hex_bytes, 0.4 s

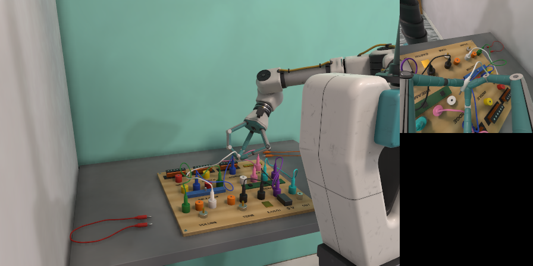R 110 420 945, -47 67 -57, -76 1 65, 5, tips 0 -11 165, 5 6 165, -4 6 164. Base. Camera 516, 0 31 95, 100 1 0

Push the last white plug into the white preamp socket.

6B380D9327F88117F4FD480081D7F07E882281981B816800800800800
